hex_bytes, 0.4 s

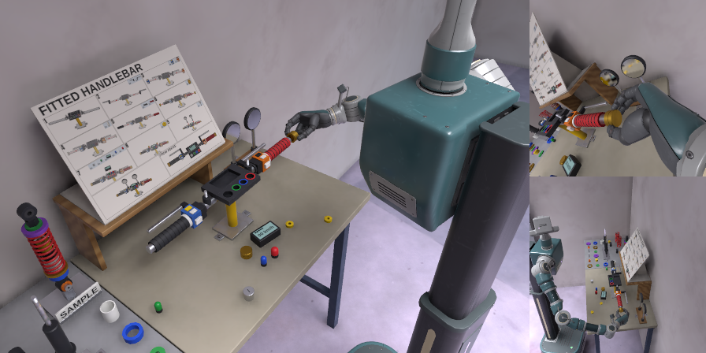R 69 772 1185, -59 28 -76, -79 0 61, 27, tips 15 25 124, 24 67 125, 6 67 125, -10 42 56, -22 42 50. Base. Camera 924, -2 62 78, 100 3 0

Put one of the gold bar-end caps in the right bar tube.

80780A83B800800800DF0800800800800800800800800800800800800800800800800800800
